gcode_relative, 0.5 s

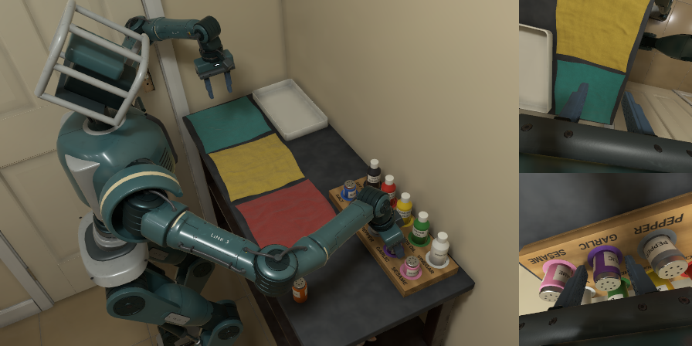R 608 -372 855, 33 -3 -94, 7 100 0, 56. L 373 246 1056, 1 -1 -100, -100 -1 -1, 50. Base. Camera 89 -1001 1897, 21 69 -69, 92 -38 -11

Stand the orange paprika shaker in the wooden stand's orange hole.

T1 G91 G1 X-22.3 Y0.7 Z37.3
